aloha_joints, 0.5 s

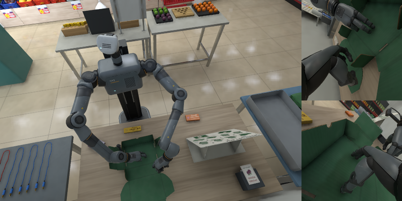R joints 79 40 -121 71 -6 30 75, 561 -39 796, 2 3 -100, 4 100 3, 96, tips 17 -13 121, 29 107 123, 6 107 124, -13 40 67. L joints 63 43 -71 73 95 -42 -66, 695 115 857, 39 9 -92, -1 100 10, 18, tips 17 -23 107, 26 -70 109, 6 -44 75, -13 -40 67. Torso joints 675. Base. Camera 846 36 1975, -54 12 -83, 26 96 -4
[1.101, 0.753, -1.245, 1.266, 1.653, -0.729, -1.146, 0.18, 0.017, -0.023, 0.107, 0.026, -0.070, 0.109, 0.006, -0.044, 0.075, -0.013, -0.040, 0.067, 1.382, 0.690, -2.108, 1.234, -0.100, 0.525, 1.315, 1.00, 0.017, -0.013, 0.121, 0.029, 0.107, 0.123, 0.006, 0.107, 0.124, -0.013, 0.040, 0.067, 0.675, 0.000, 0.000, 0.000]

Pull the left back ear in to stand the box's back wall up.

[1.093, 0.719, -1.319, 1.269, 1.505, -0.646, -1.033, 0.18, 0.017, -0.023, 0.107, 0.026, -0.070, 0.109, 0.006, -0.044, 0.075, -0.013, -0.040, 0.066, 1.359, 0.644, -2.128, 1.177, -0.092, 0.533, 1.323, 0.93, 0.018, -0.009, 0.122, 0.029, 0.107, 0.123, 0.006, 0.107, 0.126, -0.013, 0.040, 0.067, 0.674, 0.000, 0.000, 0.000]
